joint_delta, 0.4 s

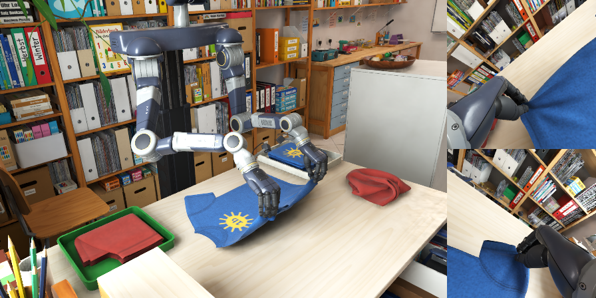R joints 31 47 -69 73 9 -56 48, 669 -167 135, 17 -2 -98, 98 -10 17, 0, tips 15 39 126, 22 52 126, 4 50 127, -13 47 121, -28 49 109. L joints -2 18 -2 82 -2 -57 4, 600 167 93, 10 -1 -99, -99 1 -10, 0, tips 16 -39 125, 22 -52 126, 5 -51 125, -12 -47 122, -28 -49 109. Torso joints 631. Base. Camera 1251 -853 717, -70 61 -38, 67 74 -5

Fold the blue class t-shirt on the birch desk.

R503500500507502495498500t504537481i497480491m501488493r500500500l500500500 L500497500506497501501500t504465482i497521491m500510495r500500500l500499500 B500500500
